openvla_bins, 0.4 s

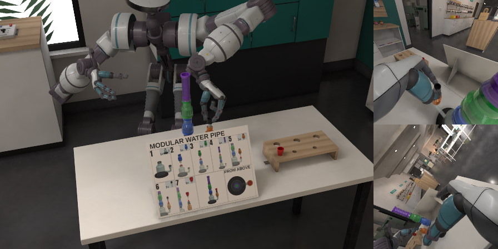R -314 -182 1977, 96 22 -19, -29 64 -72, 119, tips 21 -14 152, 30 130 154, 6 130 155. L 106 -30 1901, -18 98 4, -93 -18 31, 7, tips 22 -39 153, 24 -76 154, 9 -56 79. Base. Camera 1979, -4 -84 -54

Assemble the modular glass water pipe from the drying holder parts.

128 128 128 128 128 128 255 128 128 128 128 128 128 128 128 128 129 139 135 128 128 128 0 128 128 128 128 128 128 128 128 128 128 128 128
